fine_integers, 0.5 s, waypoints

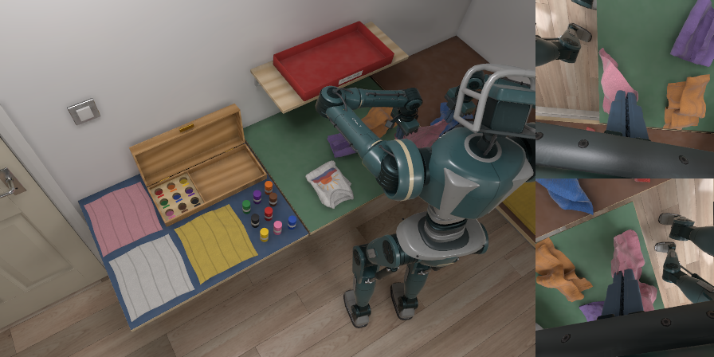R 401 -181 246, -2 8 -100, -97 -23 0, 2. L 352 37 243, 1 -8 -100, 98 22 -1, 2. Base. Camera -598 735 1570, 53 -10 -84, -17 -99 2
40064,-18129,24565,-24186,19148,1037,154,35245,3719,24268,19215,24068,-850,172,0,0,0

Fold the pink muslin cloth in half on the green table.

45339,-16944,21477,-24178,19128,992,0,40441,4972,21122,19214,24042,-835,0,-8,9,1
